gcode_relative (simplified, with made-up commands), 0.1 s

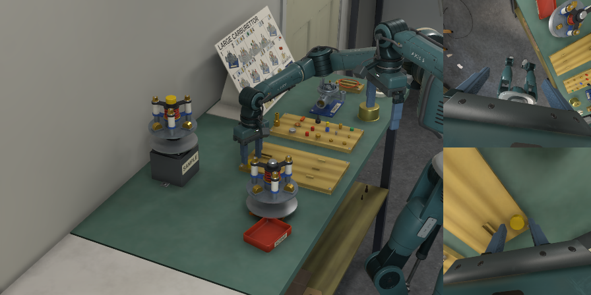R 528 -338 48, 0 0 -100, 93 38 0, 46. L 340 93 393, 0 0 -100, 0 -100 0, 110. Base. Camera 1136 1393 1198, -24 -82 -52, -96 29 -2

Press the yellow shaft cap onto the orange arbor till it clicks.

T1 G91 G1 X0.7 Y0.0 Z-4.7
